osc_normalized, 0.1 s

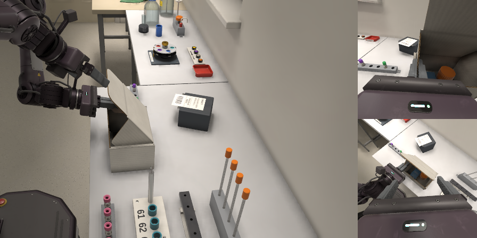R 383 -151 305, 52 36 -78, 69 -71 14, 106. L 463 -21 122, 97 1 -22, 2 -100 1, 2. Base. Camera 433 -951 776, 19 77 -60, 98 -19 7

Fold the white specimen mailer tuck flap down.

[0.082, 0.050, 0.066, -0.025, 0.086, 0.148, -0.92, 0.000, 0.000, 0.000, 0.000, 0.000, 0.000, 0.93, 0.000, 0.000, 0.000]
